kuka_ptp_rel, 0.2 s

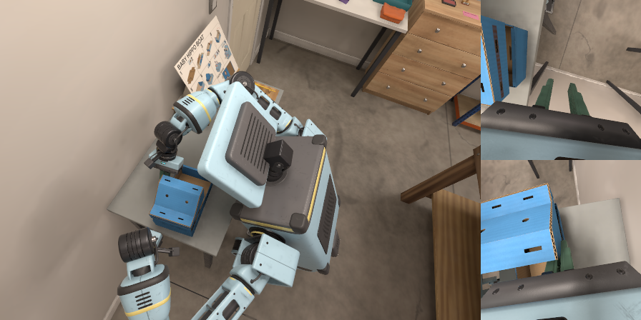R joints 155 4 -111 81 -38 55 147, 494 121 1015, -4 47 -88, 100 8 -1, 2. L joints 138 73 -77 119 -72 111 -125, 400 361 1017, 1 0 -100, -7 100 0, 30. Torso joints 330. Base. Camera 189 401 1881, 8 -49 -87, -93 -35 12

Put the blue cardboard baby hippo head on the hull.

R: PTP_REL {A1 -0.04, A2 -0.23, A3 0.02, A4 -0.21, A5 -0.01, A6 0.05, A7 0.05}
R: GRIP(0.0)
L: PTP_REL {A1 -0.05, A2 0.17, A3 -0.01, A4 -0.03, A5 -0.05, A6 -0.04, A7 -0.21}
